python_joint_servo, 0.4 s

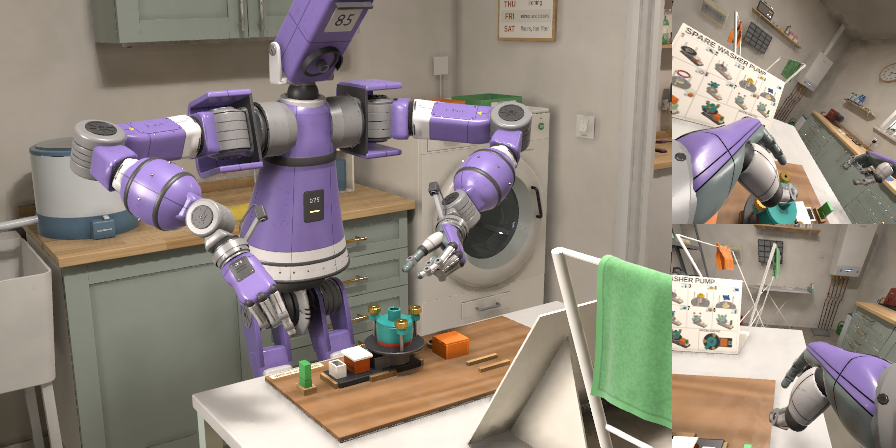R joints 113 77 -126 109 60 -27 77, 477 -299 164, 13 45 -88, 96 -27 0, 20, tips 15 23 125, 15 71 126, 7 43 74, -10 41 65. L joints 97 50 -121 117 143 21 13, 434 0 194, -1 -91 -42, -100 2 0, 18, tips 15 -24 124, 15 -70 126, 7 -43 74, -10 -40 66. Torso joints 534. Base. Camera 1665 -889 665, -84 49 -24, 51 86 -3
right.servo_j([1.979, 1.337, -2.194, 1.910, 1.047, -0.472, 1.337])
right.gripper.move(0.020)
right.move_thumb(0.015, 0.023, 0.125)
right.move_index(0.015, 0.071, 0.126)
right.move_middle(0.007, 0.043, 0.074)
right.move_ring(-0.010, 0.041, 0.065)
left.servo_j([1.692, 0.868, -2.118, 2.046, 2.497, 0.366, 0.220])
left.gripper.move(0.018)
left.move_thumb(0.015, -0.024, 0.124)
left.move_index(0.015, -0.070, 0.126)
left.move_middle(0.007, -0.043, 0.074)
left.move_ring(-0.010, -0.040, 0.066)
torso.move(0.534)
base.move(0.000, 0.000, 0.000)

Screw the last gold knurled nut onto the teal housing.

right.gripper.move(0.019)
right.move_index(0.015, 0.070, 0.126)
right.move_middle(0.007, 0.043, 0.073)
left.servo_j([1.453, 0.745, -2.102, 2.130, 2.561, 1.035, 0.205])
left.move_thumb(0.015, -0.025, 0.124)
left.move_middle(0.007, -0.043, 0.073)
left.move_ring(-0.010, -0.040, 0.065)
